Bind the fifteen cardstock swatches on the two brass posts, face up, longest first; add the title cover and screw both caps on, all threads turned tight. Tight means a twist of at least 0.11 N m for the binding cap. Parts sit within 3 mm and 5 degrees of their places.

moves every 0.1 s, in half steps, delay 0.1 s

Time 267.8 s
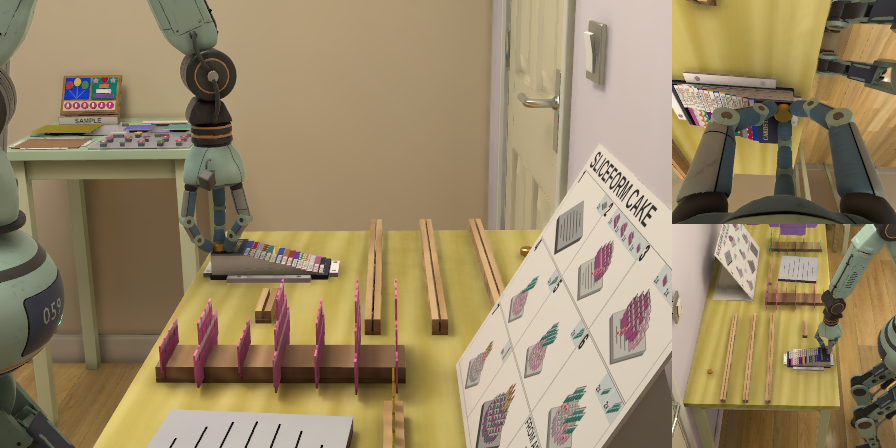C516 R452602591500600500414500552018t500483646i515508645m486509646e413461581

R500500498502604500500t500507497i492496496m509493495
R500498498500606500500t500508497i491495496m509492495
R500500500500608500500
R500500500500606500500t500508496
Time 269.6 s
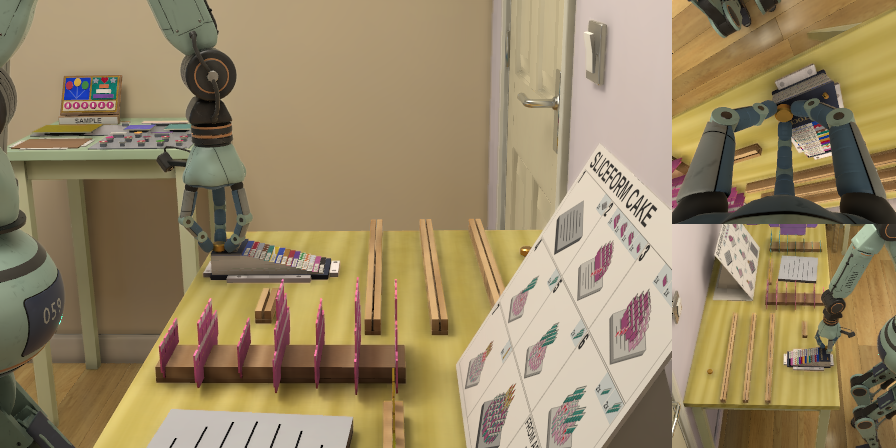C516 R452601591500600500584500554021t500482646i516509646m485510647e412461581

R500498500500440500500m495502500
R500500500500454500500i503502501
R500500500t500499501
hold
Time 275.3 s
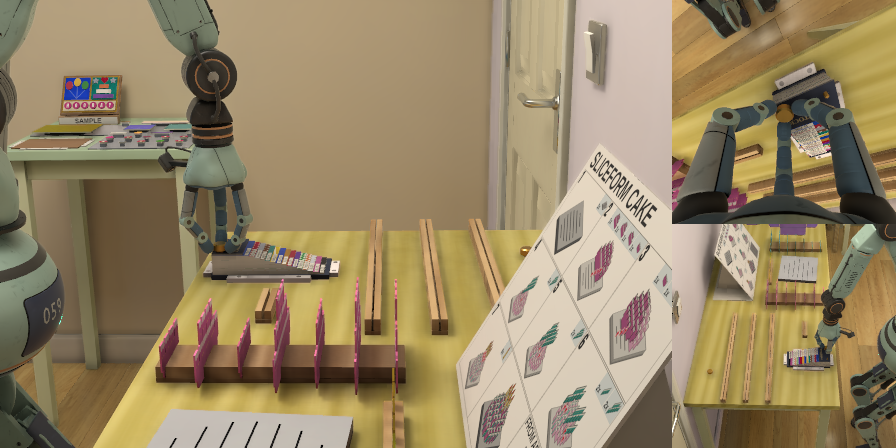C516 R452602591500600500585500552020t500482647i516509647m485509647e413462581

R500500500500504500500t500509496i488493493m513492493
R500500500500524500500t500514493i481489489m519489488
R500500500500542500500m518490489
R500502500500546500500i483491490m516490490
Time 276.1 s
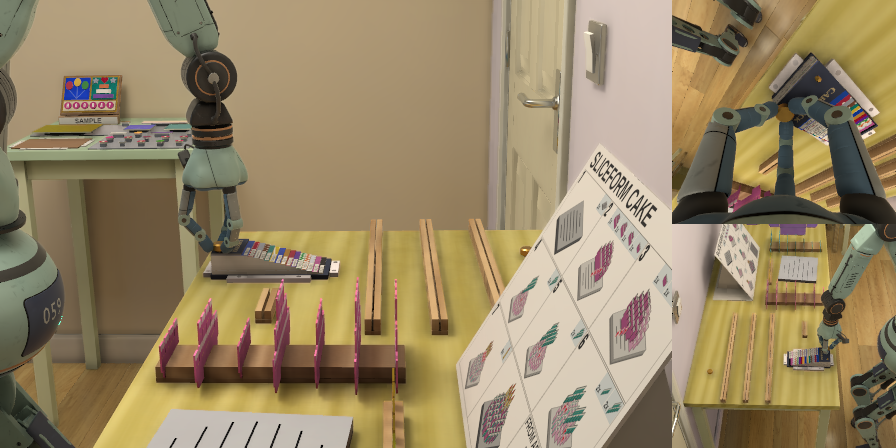C516 R452602591500600500600500508016t500484645i517504646m490510645e413462581

R500500500502552500500i478498490m511485491
R500500500502532500500
Ri480501491m510482491
Ri479502491m510481490
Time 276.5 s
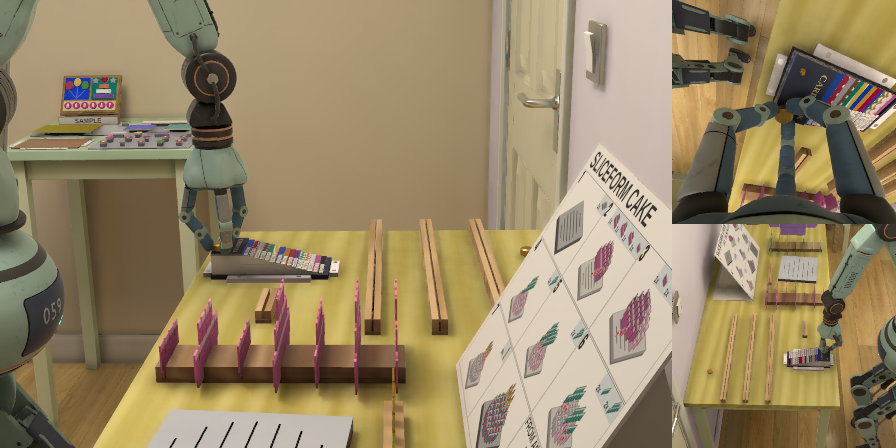C516 R452602591500600501598500478015t500484645i515502645m490512645e413462581

Ri479503491m509480490
hold
Ri479504491m509478490
R500498498t501513494i478505492
hold
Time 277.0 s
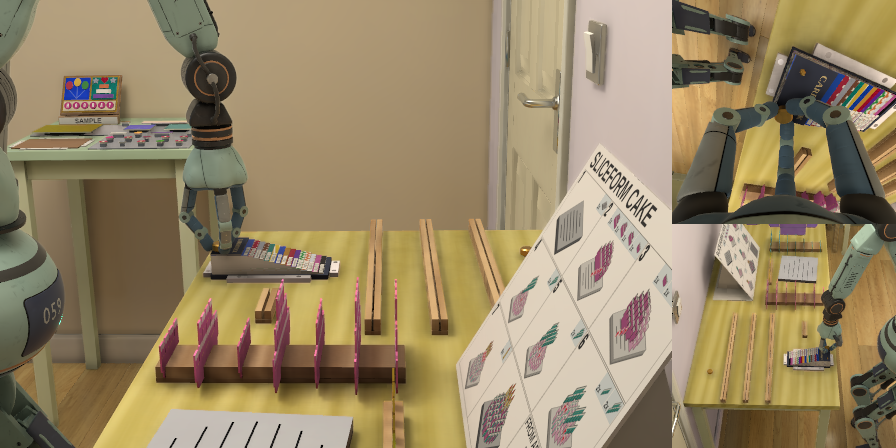C516 R452602591500600500598500478015t500484645i515503644m489511645e413462581

Ri478506491m510478489
hold
hold
Rt501513493i480506492
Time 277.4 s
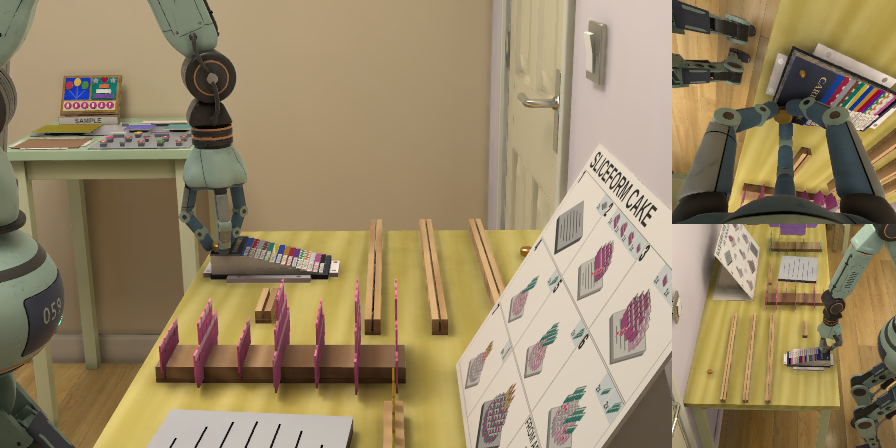C516 R452602591500600501598500479015t500484645i514503644m487510646e413462581

Rt500507497i491501497m508491495
Rt500499500i500499500m501500500
Rt500498500i502501500m498501500
Rt500496500i503503500m496501500
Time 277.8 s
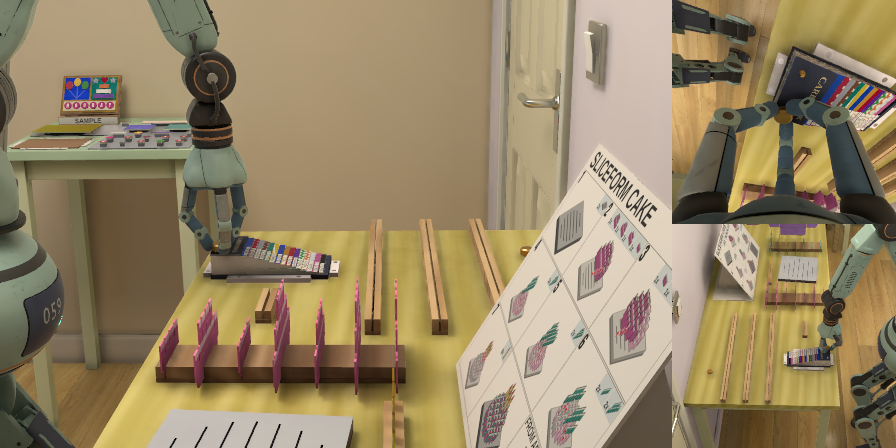C516 R452602591500600501598500479016t500483646i515503645m488511646e413462581

Rt500492500i505507500m491503500
Rt500492500i506508501m491502500
Rt500495500i505508501m494501500
Ri503504501
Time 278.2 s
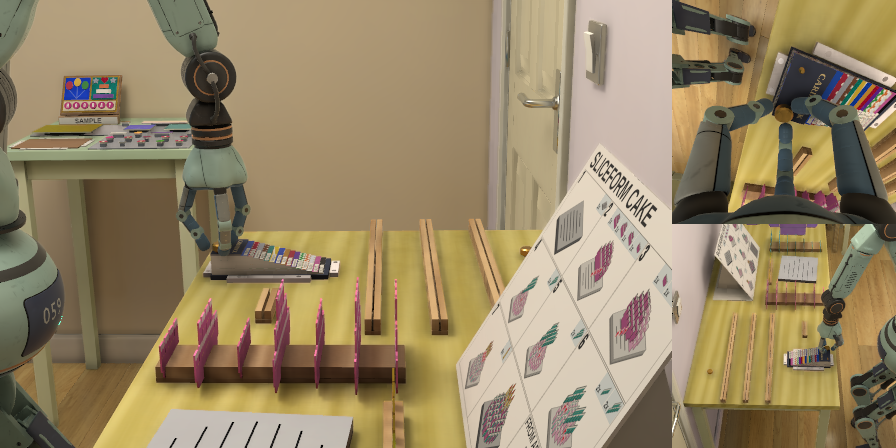C516 R452602591500600501598500478031t500476646i520508645m480513646e413462581

R500496500t500500501i501502501
R500492500
R500484500
R502474500498498500500
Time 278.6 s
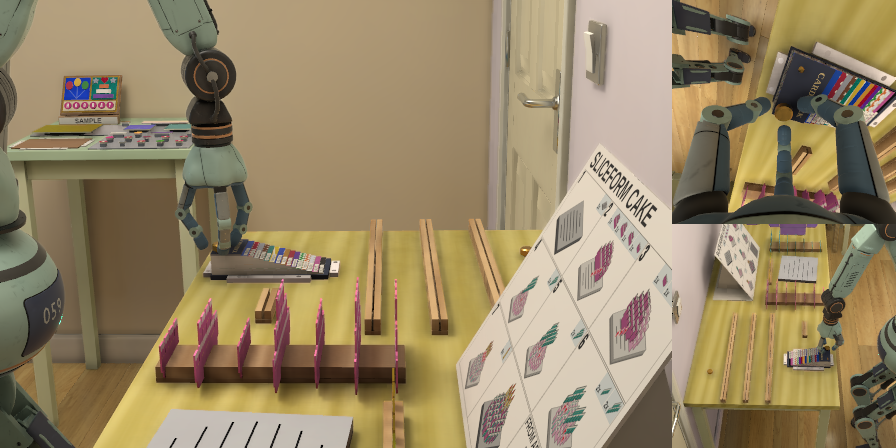C516 R452601591500600501598500478036t500474647i523513646m478513646e412461580

R514468502498490498500
R532470505500478496500
R546474507500470496500
R554474506498466494500
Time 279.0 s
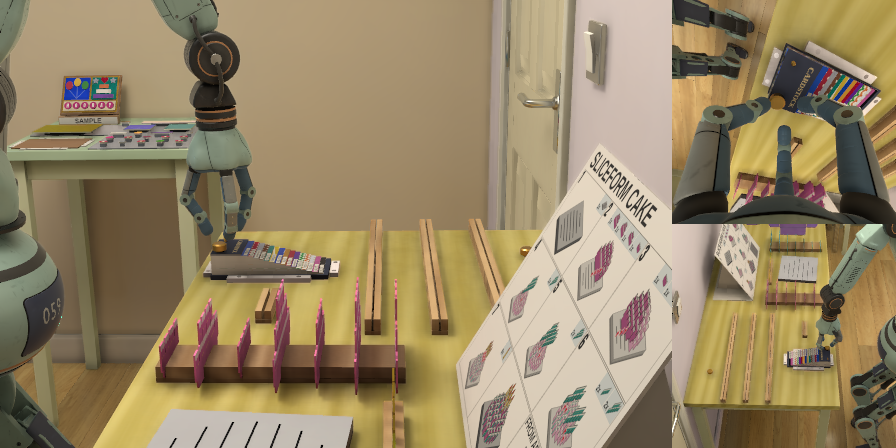C516 R455595591502600500599498486036t500474647i523513647m478513646e408459580

R556472508498464494500
R556470508498462494500
R556470508496462494500
R556472508496464492500
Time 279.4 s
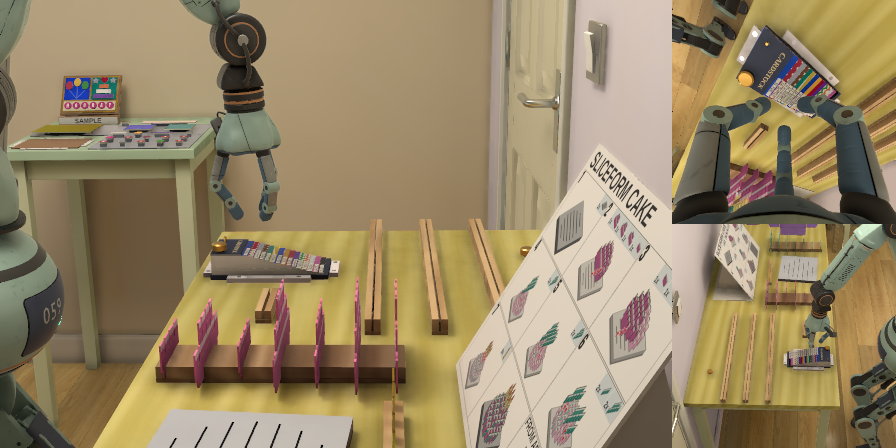C516 R468589593506600500599494513036t500474647i523513647m478513646e409460580

R556472508496464492500
R554472506496464494500
R554474508496464494500
R554474508496462492500
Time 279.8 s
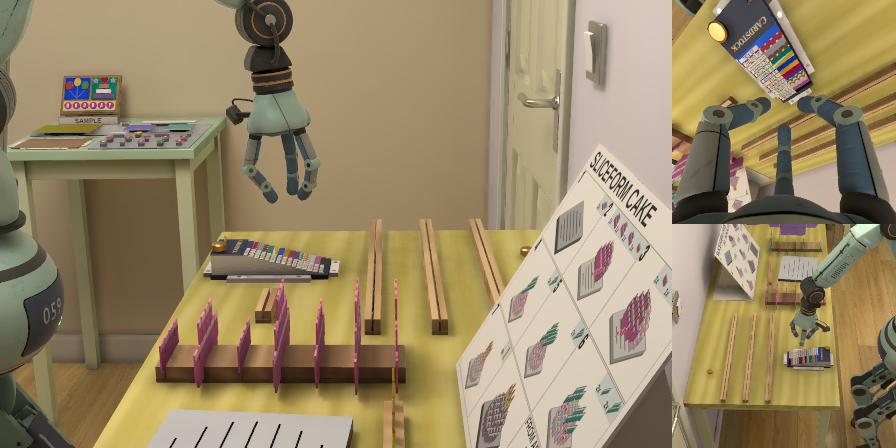C516 R480583595511599499591491540036t500474647i523513647m478513646e411461581

R554474508494462492500
R552474506494464494500
R552476508494464494500
R552476508492464492500
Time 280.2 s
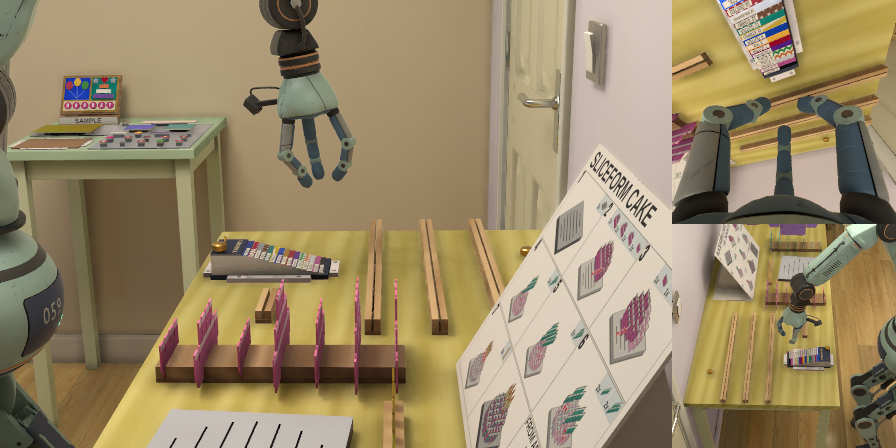C516 R492577597516599499575489565036t500474647i523513647m478513646e414462581

R552476508492464492500
R550476506492464492500
R550478506492464492500
R550478508492464494500
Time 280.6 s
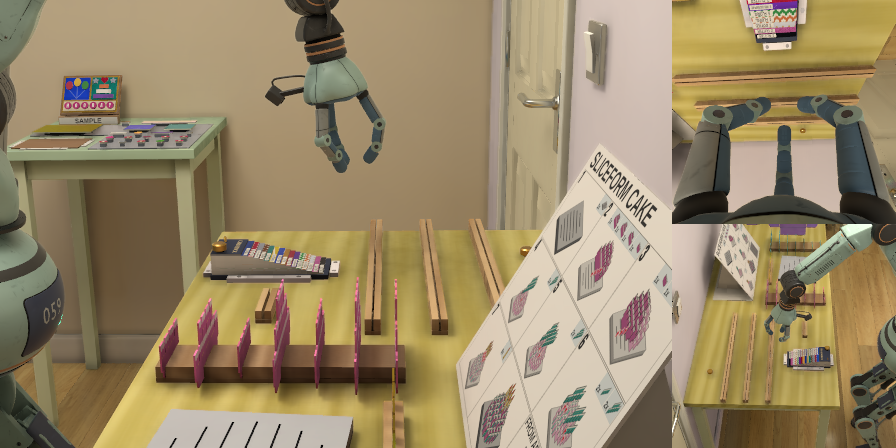C516 R504572598521598498554490583036t500474647i523513647m478513646e418464582

R550478508490464494500
R548478506490464492500
R548482506490466492500
R548482506490466492500
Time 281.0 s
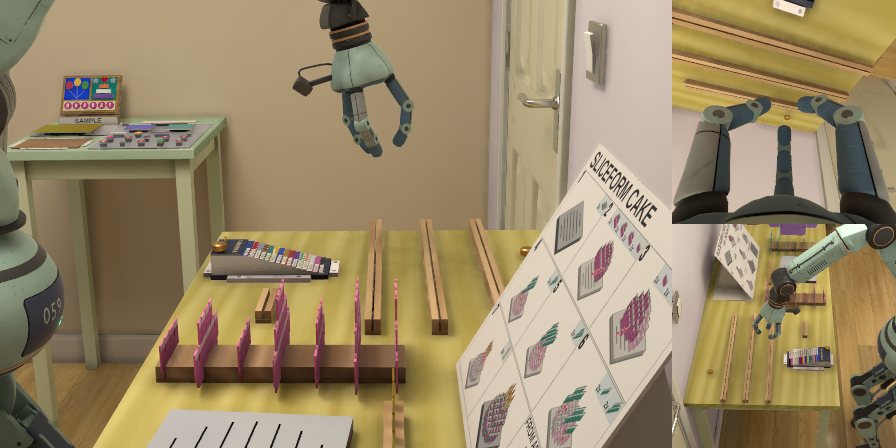C516 R515567600526597498529494596036t500474647i523513647m478513646e422467583

R546482509488464494500
R546482507488466494500
R546486507488466492500
R544486507488466492500
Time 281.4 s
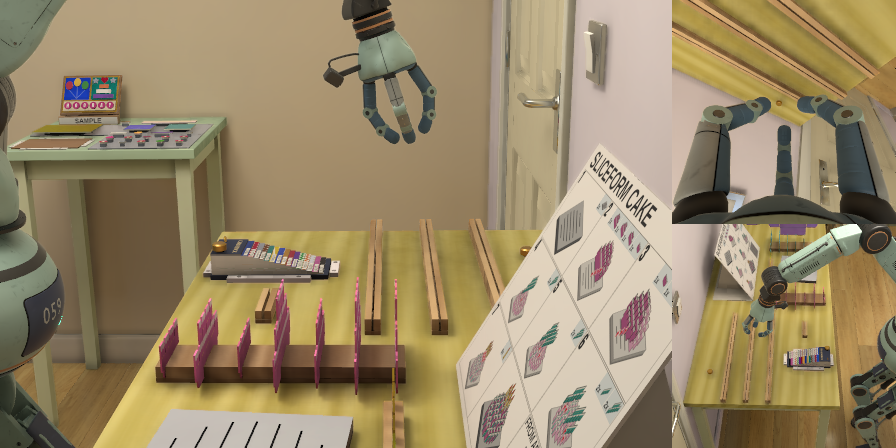C516 R525563602530595497502502600036t500474647i523513647m478513646e427471585

R544486507486466494500
R544488507486466494500
R542492507486466492500
R542492505486466492500
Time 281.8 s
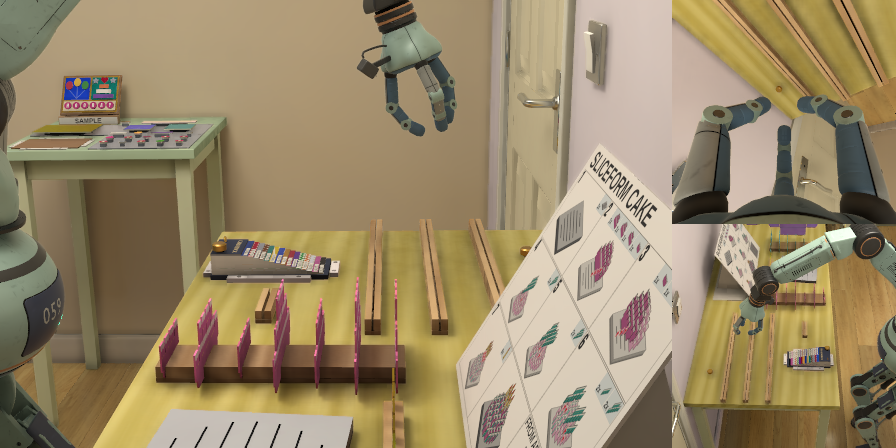C516 R535560603535594496476513596036t500474647i523513647m478513646e432475586

R542492505486466494500
R542494507484466495500
R540498507484466493500
R538502507484468493500
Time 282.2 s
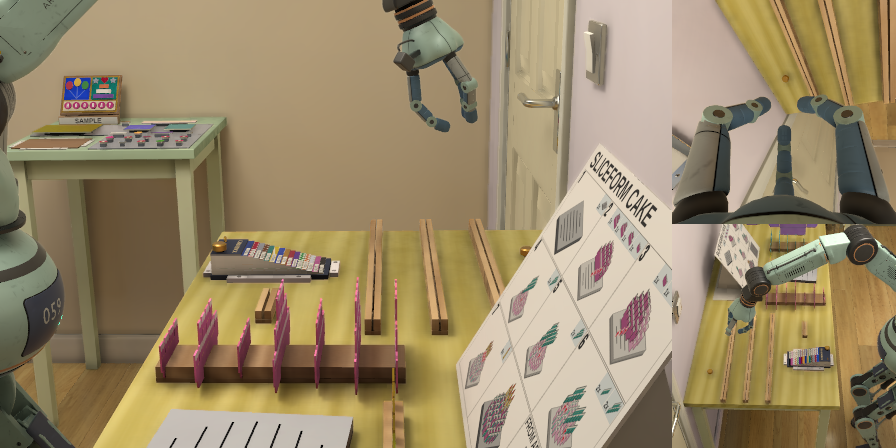C516 R545559605540591496453525585036t500474647i523513647m478513646e437480588

R538504505484468493500
R540508505482466495500
R538512505482468495500
R536516507482470493500
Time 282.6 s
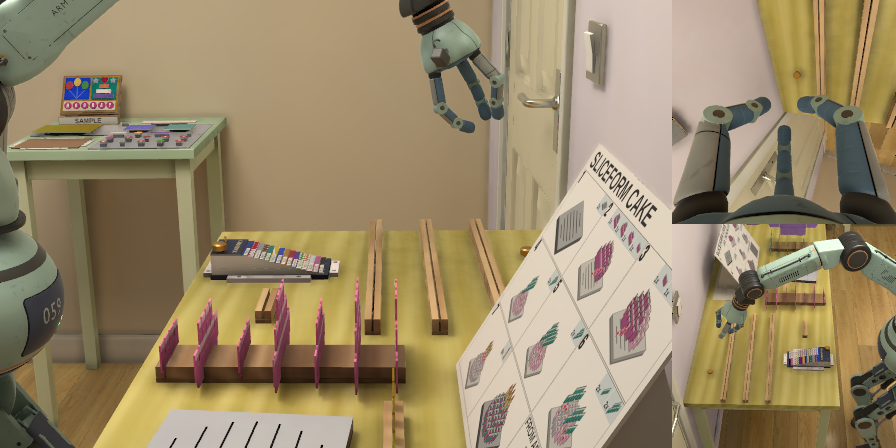C516 R553559606546589495435537566036t500474647i523513647m478513646e442486589

R536522507482468493500
R536530505482468495500
R534544505480468495500
R534556505480468493500
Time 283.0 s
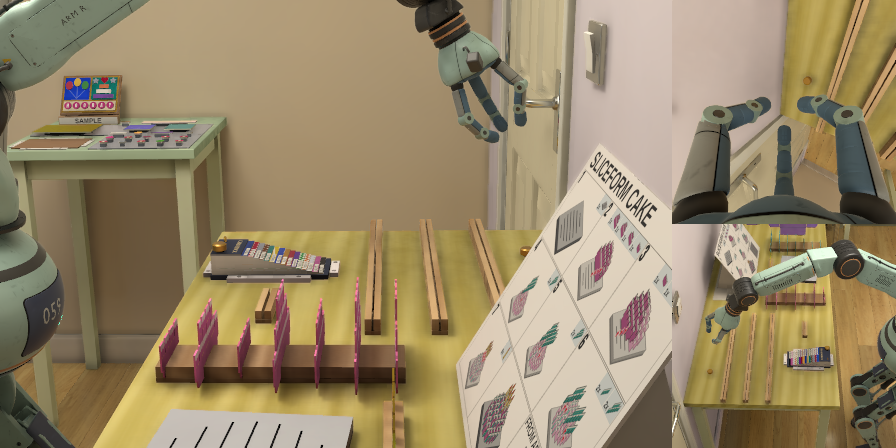C516 R561564607550586495423547543036t500474647i523513647m478513646e446492591

R532572505480470493500
R528592503482474495500
R522604503486480496500
R516608501490486496500
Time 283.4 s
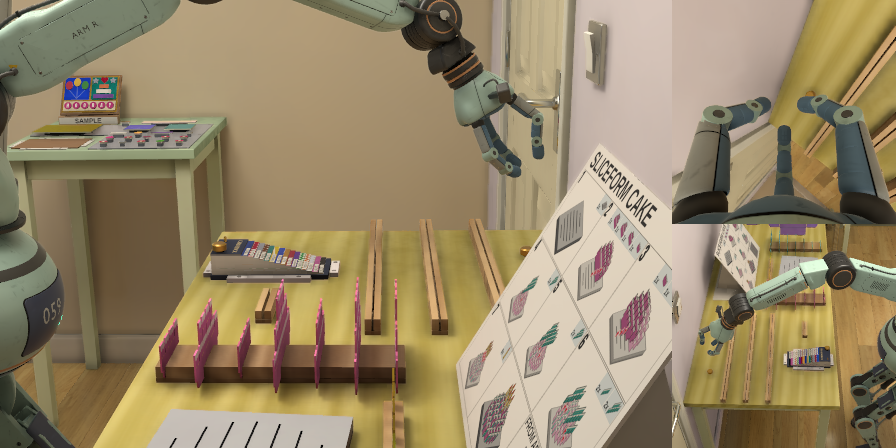C516 R568580608555583494418555518036t500474647i523513647m478513646e452503592

R508600502494492496500
R504590500498496498500
R502562500
R500530500
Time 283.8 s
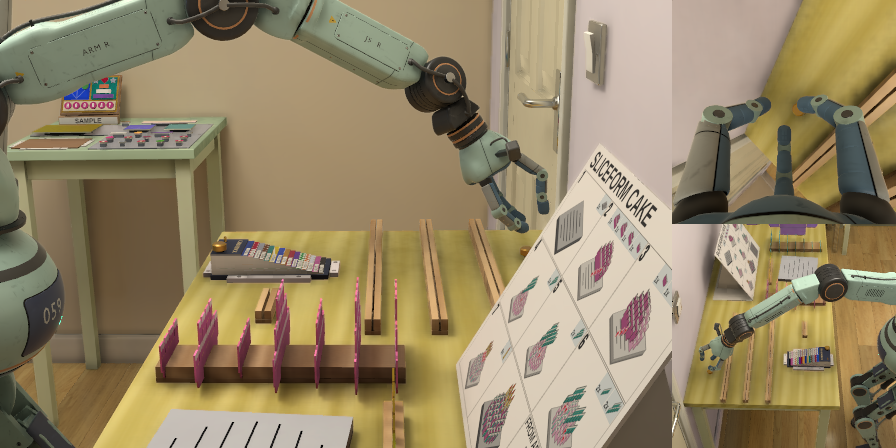C516 R571602609557582494418557508036t500474647i523513647m478513646e457515593

R500504500
hold
hold
R506514504
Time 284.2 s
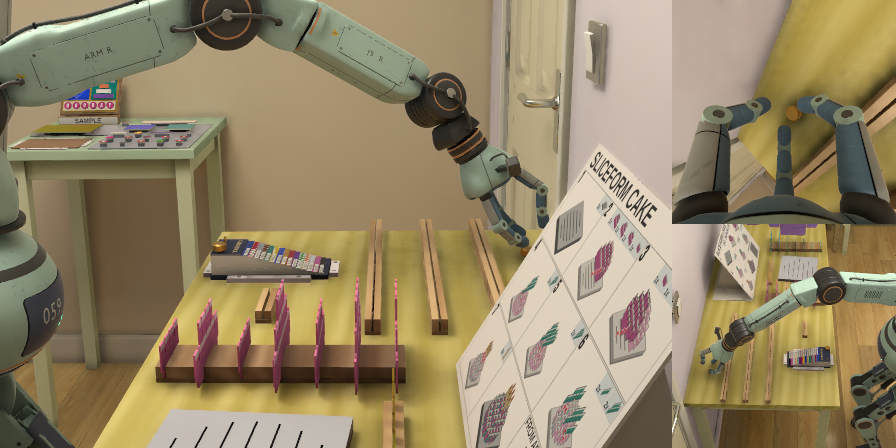C516 R571606609557582494419557509036t500474647i523513647m478513646e458517593

R510526508
R508528508
R504522504
R502514500
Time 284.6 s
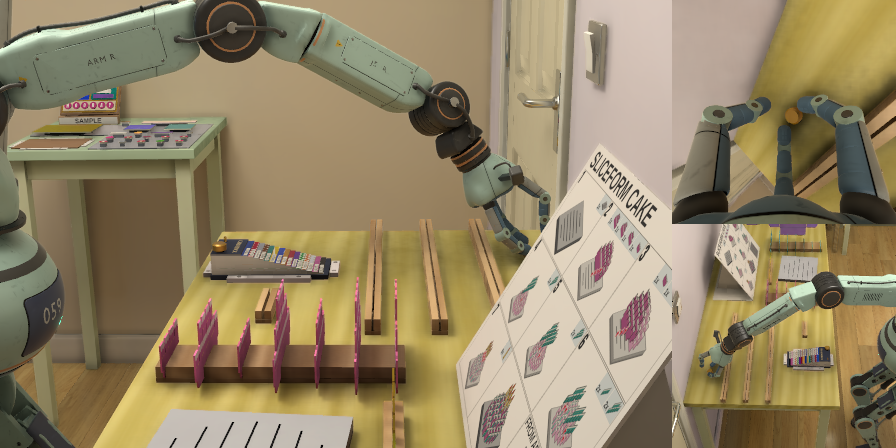C516 R572610610557582494418557509036t500474647i523513647m478513646e459522594

R500504500
hold
hold
Rt500506500i496498501m504497501
Ri496498500m508495501
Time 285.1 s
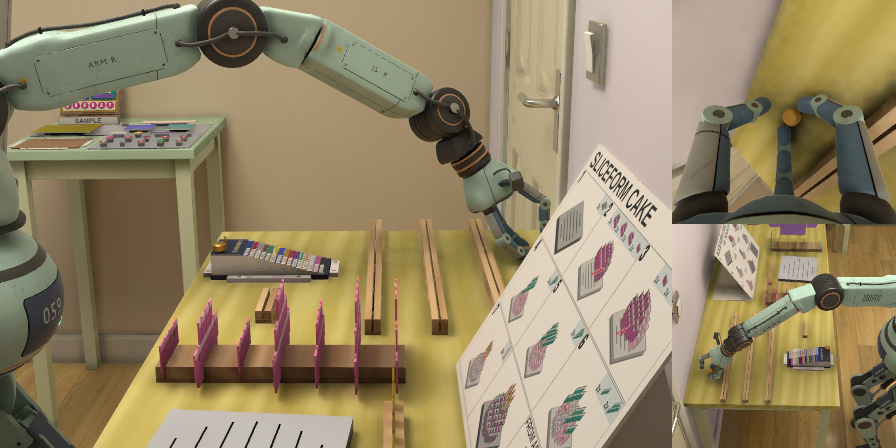C516 R572611610557582494419557509036t500474647i523512646m478513646e460523594

R500502500t500506500i495498500m504498500
Rt500505500i494497500m505497500
Rt500503499i496498499m504498498
Rt500504497i493497496m508496496
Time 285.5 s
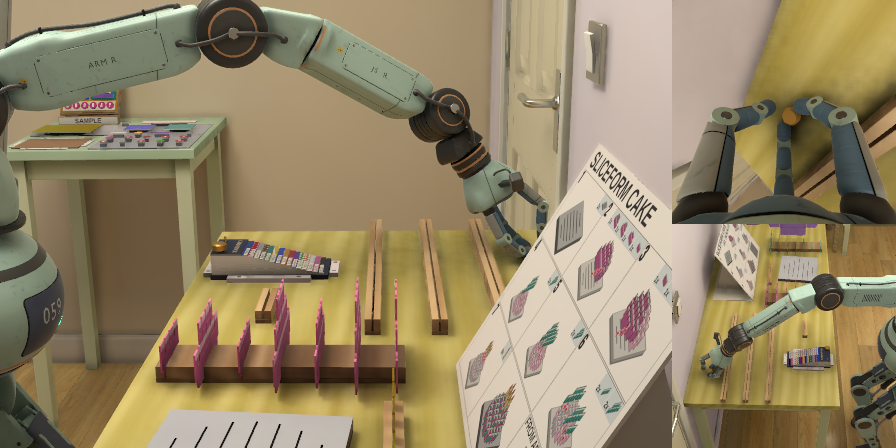C516 R572612610557582494419557509024t500481647i518510647m483510647e460523594

Rt500501500i497499499m503499499
Ri496499500
hold
Ri495499500m503500500
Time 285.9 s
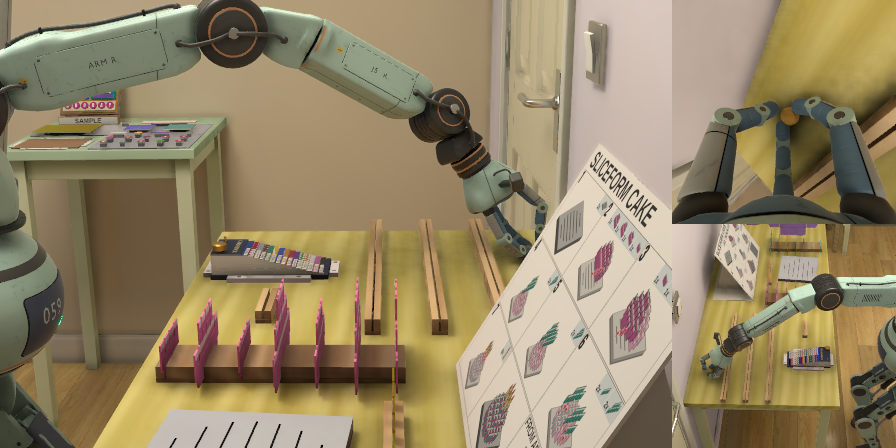C516 R572612610557582494419557509021t500484646i518509647m483508647e460523594

Ri495499499m504500500
Ri495500498m505500499
Ri494500498
Rm506500498
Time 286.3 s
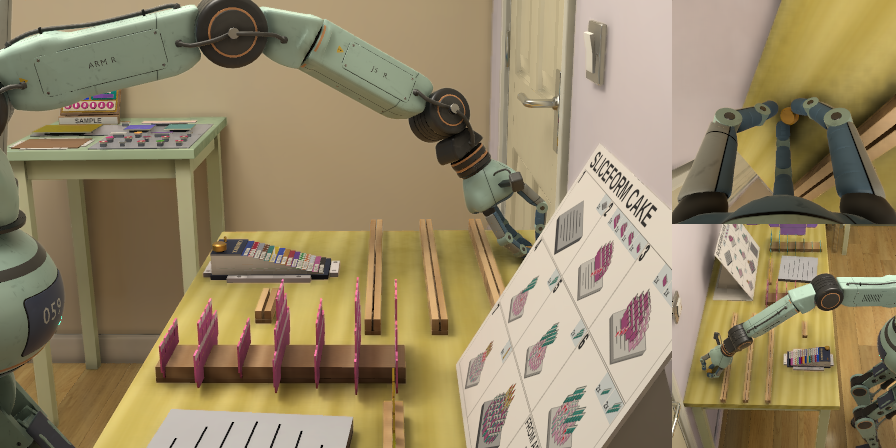C516 R572612610557582494419557509020t500484647i517508648m483509648e460523594

Ri494499498m507500498
R500498500i494499497
R494484500500502500500m507500497
R486470500498506502500i493499497m508499497
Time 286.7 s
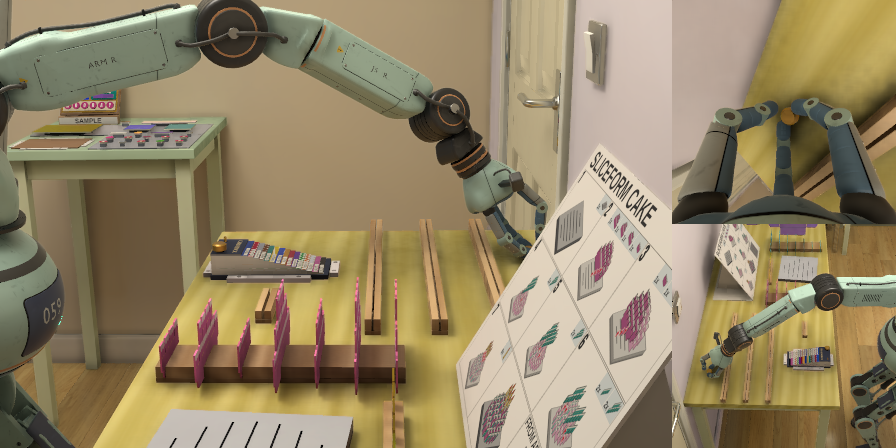C516 R572612610557582494419557509020t500484647i516509648m483509648e460523594

R468462503498510504500
R450464504498514506500m508499497
R428468504498516508500i492498497
R412472503498518508500
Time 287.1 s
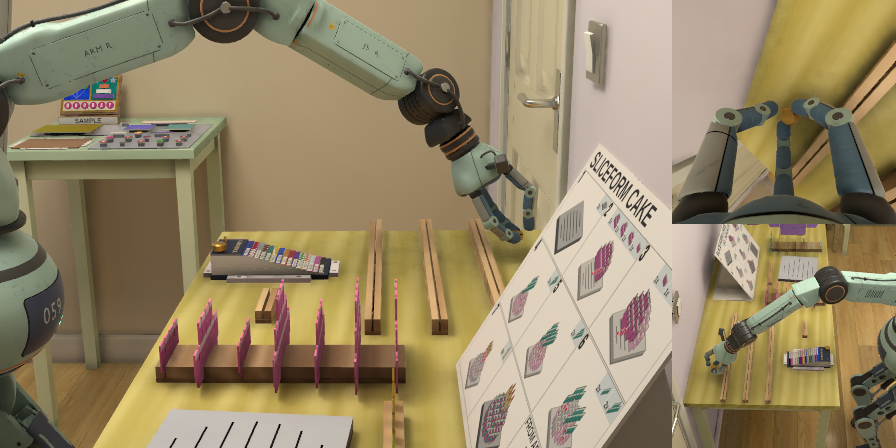C516 R566604610555583489418556514020t500484647i516509647m484509647e456513596

R400476503496520508500i491498496m509499496
R392482503496518508500
R392486503498516508500m509499496
R390488501498516508500i490498496
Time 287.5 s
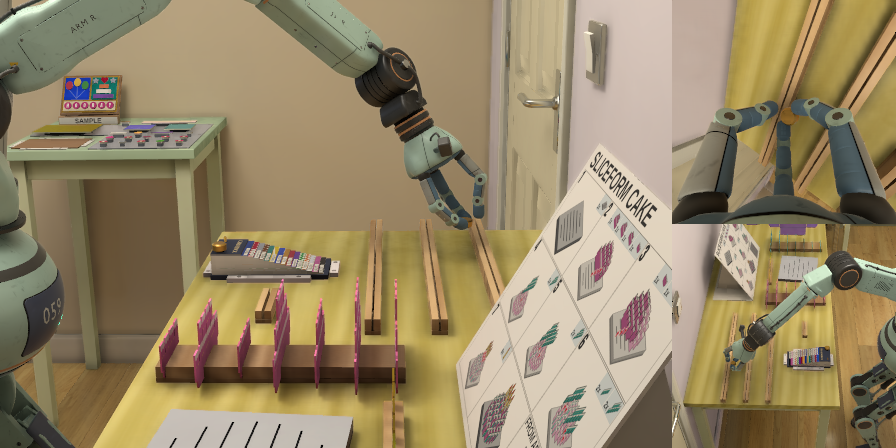C516 R544599610549585481418552524019t500484647i516509647m484509647e447495597

R388492502498516506500m510499496
R388492502498516506500
R390494501498516504500
R388494500500514502500i489498496
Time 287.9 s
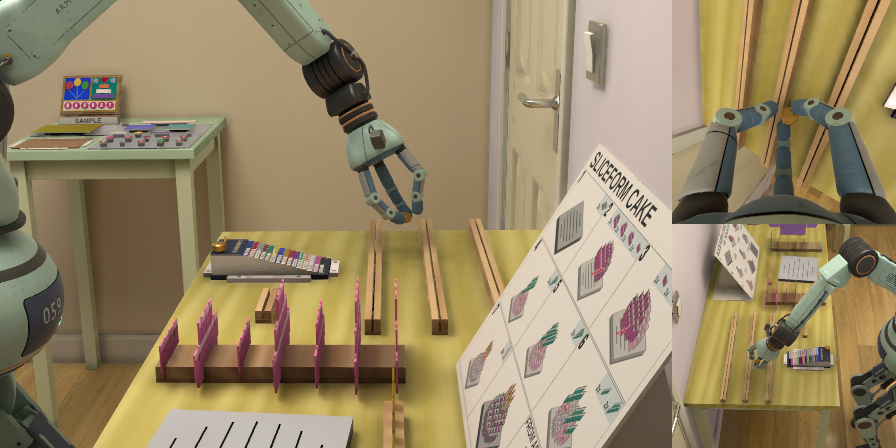C516 R521597610543587475419550533019t500484647i516509647m484509647e436482598

R390494499500514502500m511499496
R390496499498514502500
R388496500498512500500i488498496
R390496499500512498500
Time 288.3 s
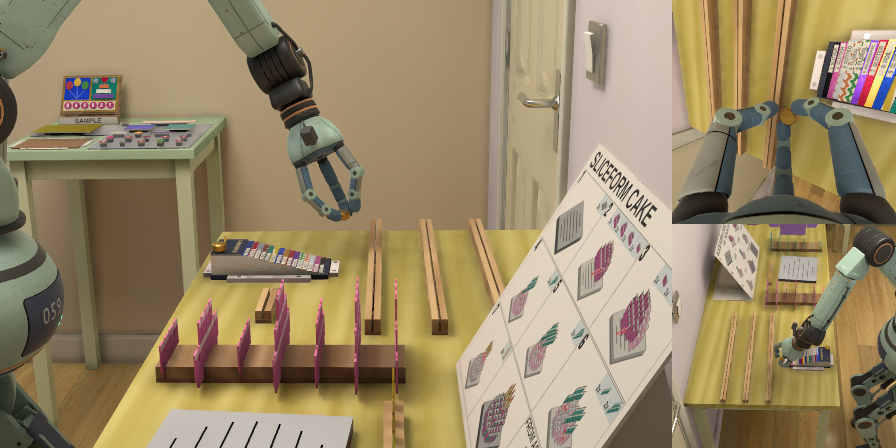C516 R496595610540586470423550540019t500484647i516509647m484509647e425472598

R390496499500512496500m512499496
R388498500500512496500i488498495
R390498497500512494500
R394500497500512492500i487498495m513499496
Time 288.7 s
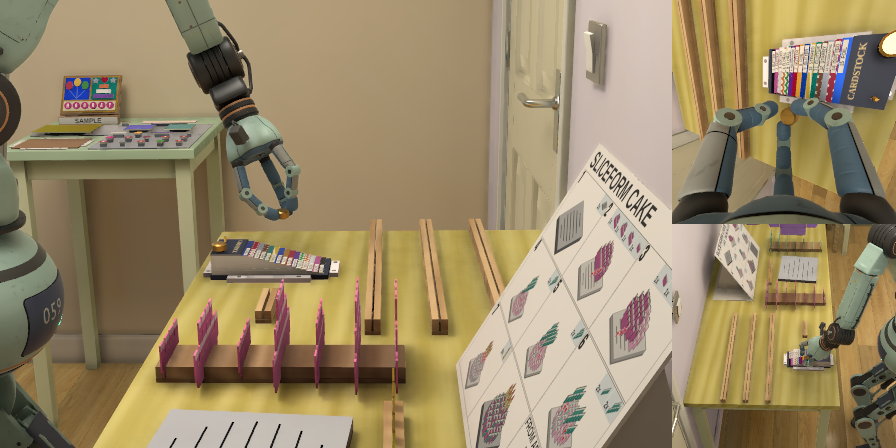C516 R472594610541585467429553547019t500484647i516509647m484509647e415465598

R408508497500512492500
R426514498500510494500m513499495
R460512497500506498500
R488506498i487498494m514499494
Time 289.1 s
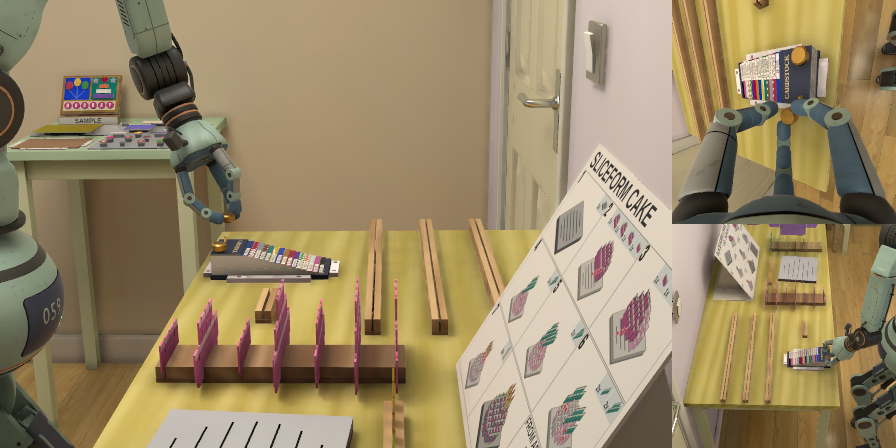C516 R452595609544582464437557552019t500484647i516509647m484509648e408463601

Ri486498494
R500500500
R500500500498500500500m514499494
R504504492496500498500
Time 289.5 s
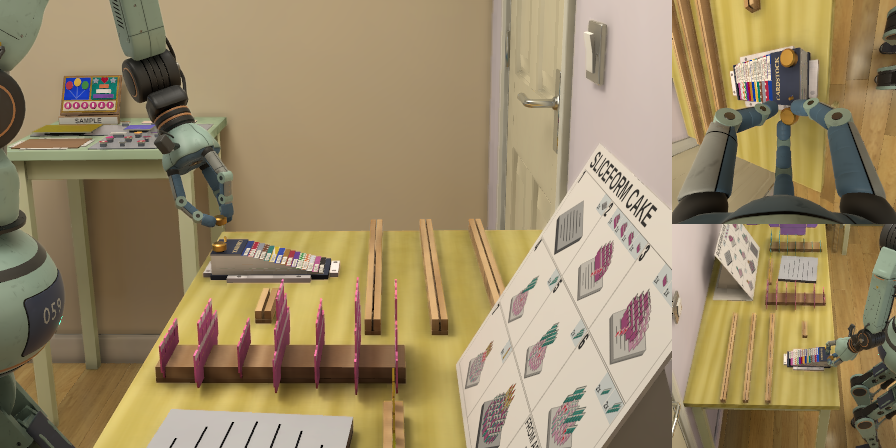C516 R450595608544582463437557553019t500484647i516509647m484509647e408463602

R509510484496500498500
R511512478494500498500i485498494
R509510480494500498500m515499494
R506506488
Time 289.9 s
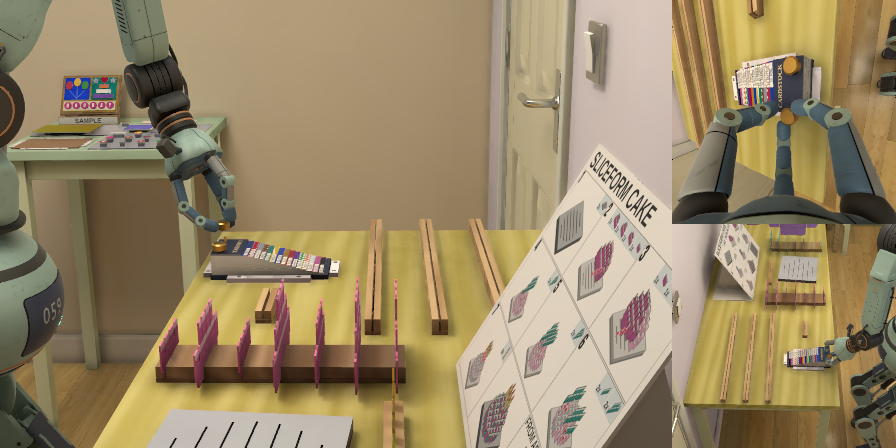C516 R452597605545580461438560551019t500484647i516509647m484509647e410465603

R502502496i485498493
Rm515499493
Ri484498493
hold
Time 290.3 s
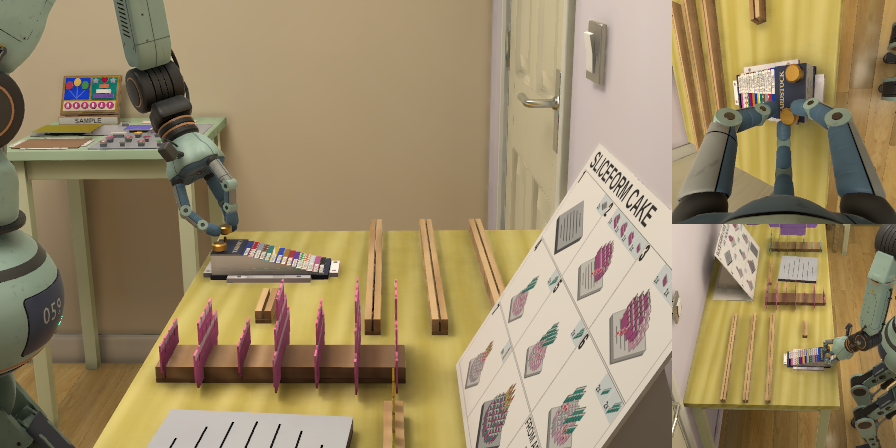C516 R453598604545580459438561550019t500484647i516508647m484509647e412465603

Rm516499493
hold
R500502500
R500506500
R500508500i483497493
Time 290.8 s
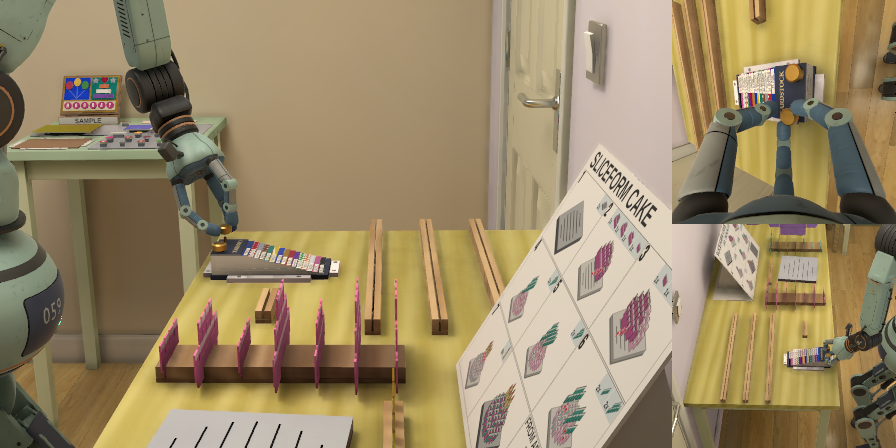C516 R453598604545580459438561550019t500484647i516509647m484509647e412465603

R500508502m517498493
R500510500
R500510500
hold
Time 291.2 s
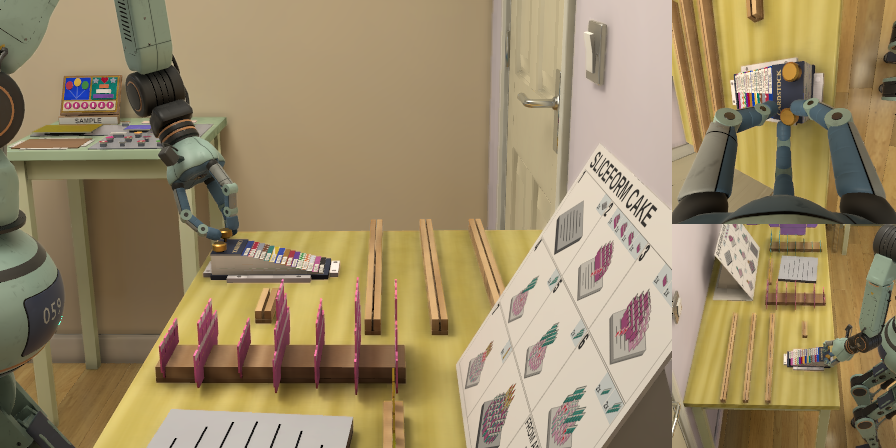C516 R453600604545580459438561550019t500484647i516509647m484509647e413467605

Ri483498493
R500502500m518499493
hold
Rt500494500i488502494m513502494
R500500500t500491500i491504494m509504494
Ri492505494m508505494
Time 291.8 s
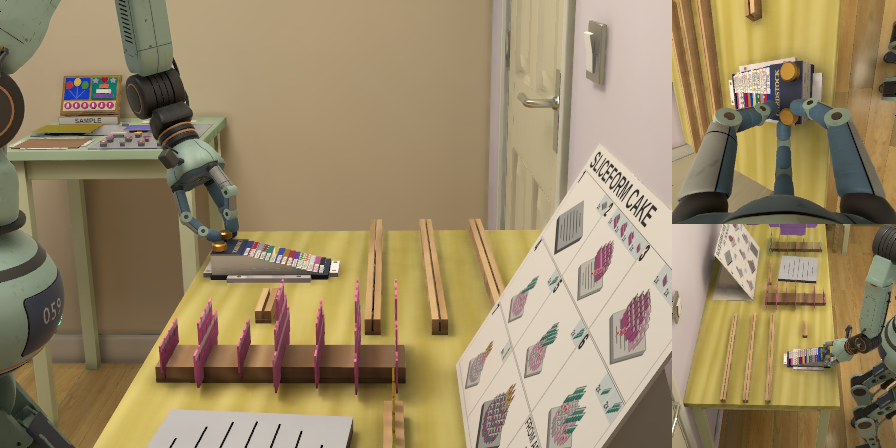C516 R453601604545580459438561550019t500482647i516508646m484508647e414467605

Ri493505496m507505495
Ri494504497m506504496
Ri496504498m505504498
R498500502502502500500i497504499m504503499
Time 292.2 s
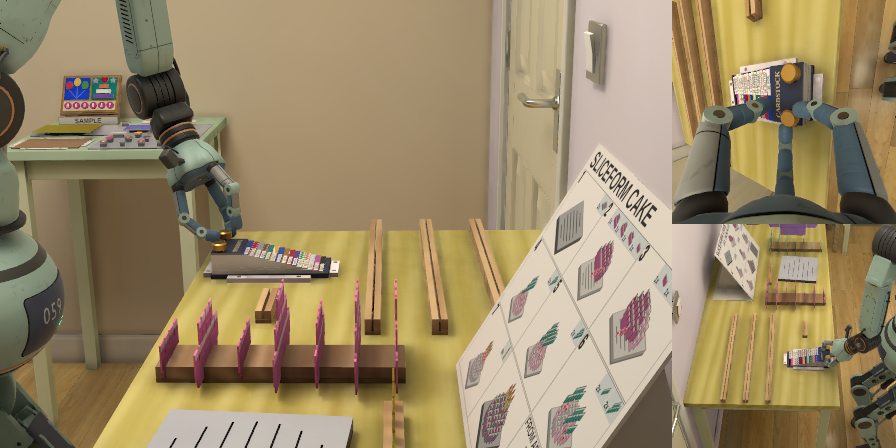C516 R453601604545579459438561550027t500475647i516511644m484512644e414467605

R500498500508508506500i499503500m503502500
R500498498518516513500i500503501m501502500
R502498496522520515500i502500502m500502501
R502498498524520515500i506497503
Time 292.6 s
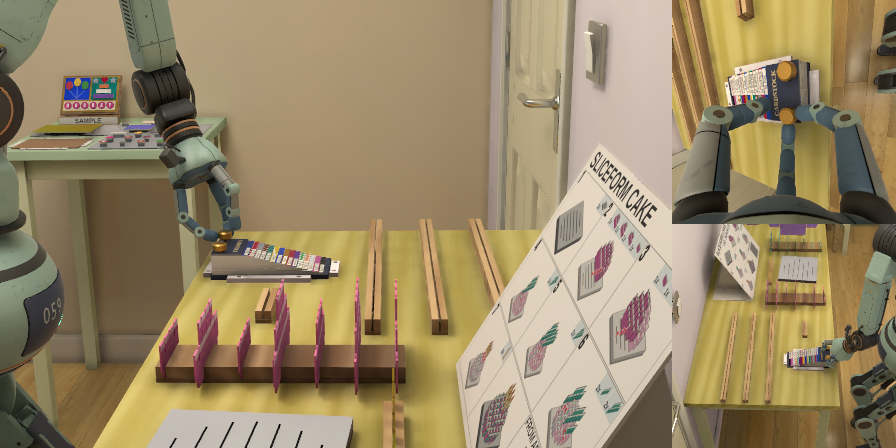C516 R453601604539584462439554558030t500475647i514516643m485515644e413465602

R502498498525520517500i507496502m499501501
R502498498525520517500m495497502
R502498498524520515500m494496502
R502500498524520515500
